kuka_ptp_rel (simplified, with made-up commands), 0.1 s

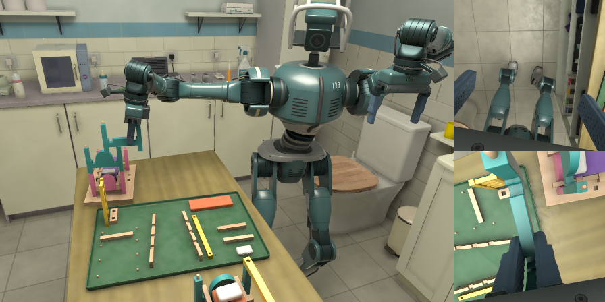R joints 103 102 -78 93 -103 111 -111, 274 -642 264, 3 -20 -98, -99 -12 0, 12. L joints 135 12 -112 67 -46 98 -131, 476 62 406, 0 0 -100, 0 -100 0, 110. Torso joints 411. Base. Camera 1202 -458 691, -88 11 -45, 11 99 4

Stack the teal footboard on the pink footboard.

R: PTP_REL {A1 -3.34, A2 4.01, A3 2.58, A4 1.28, A5 1.23, A6 -1.39, A7 -2.04}
R: GRIP(0.0)
L: PTP_REL {A1 0.07, A2 -0.04, A3 -0.12, A4 -0.01, A5 0.10, A6 -0.05, A7 -0.05}
